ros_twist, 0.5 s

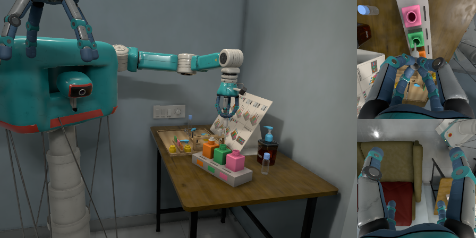R 514 -320 1215, 0 0 -100, 0 100 0, 126, tips 0 -73 123, 72 0 123, 0 72 123, -72 0 123. L 547 350 993, -1 0 -100, 21 -98 0, 11, tips 0 10 123, 13 0 122, 0 -15 123, -12 0 123. Base. Camera 895 -562 1222, -51 82 -26, 84 53 3

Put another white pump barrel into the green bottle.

right_twist: {linear: {x: 0.000, y: 0.000, z: 0.000}, angular: {x: 0.00, y: 0.00, z: 0.00}}
right_gripper: {position: 0.126}
right_thumb: {thumb_x: 0.000, thumb_y: 0.000, thumb_z: 0.000}
right_index: {index_x: 0.000, index_y: 0.000, index_z: 0.000}
right_middle: {middle_x: 0.000, middle_y: 0.000, middle_z: 0.000}
right_ring: {ring_x: 0.000, ring_y: 0.000, ring_z: 0.000}
left_twist: {linear: {x: 0.002, y: -0.002, z: -0.011}, angular: {x: 0.00, y: 0.00, z: 0.00}}
left_gripper: {position: 0.000}
left_thumb: {thumb_x: 0.000, thumb_y: 0.000, thumb_z: 0.000}
left_index: {index_x: 0.000, index_y: 0.000, index_z: 0.000}
left_middle: {middle_x: 0.000, middle_y: 0.000, middle_z: 0.000}
left_ring: {ring_x: 0.000, ring_y: 0.000, ring_z: 0.000}
cmd_vel: {linear: {x: 0.000, y: 0.000}, angular: {z: 0.000}}
